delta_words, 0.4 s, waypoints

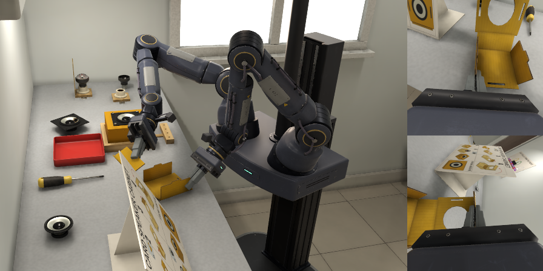R -166 704 1180, -12 31 -94, -35 -90 -25, 2. L -10 829 1230, -63 63 -45, -58 0 82, 2. Base. Camera 854, 2 47 88, 100 -5 0

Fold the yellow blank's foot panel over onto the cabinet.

R right 5 up 3 away 2 tipnear 1 tipleft 2 open 24 L down 1 tipaway 0 close 2 B500500500
